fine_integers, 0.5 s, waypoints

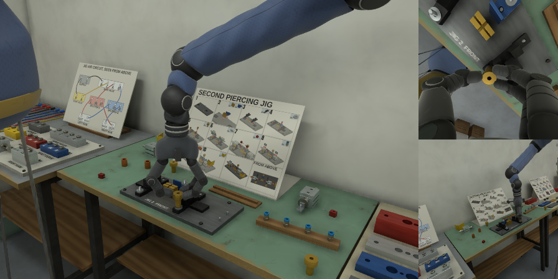R 461 -305 59, 0 0 -100, 41 -91 0, 19, tips 0 -22 158, 15 17 160, -15 22 160. Base. Camera -317 -604 521, 91 25 -34, 27 -96 2
46070,-30505,5888,30701,6655,-75,1882,0,-2222,15794,1517,1665,16034,-1517,2155,16043,0,0,0

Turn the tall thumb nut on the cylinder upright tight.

46096,-30516,5893,30611,-7262,-113,256,0,-1381,15442,1517,856,15611,-1517,1144,15633,-5,-1,1
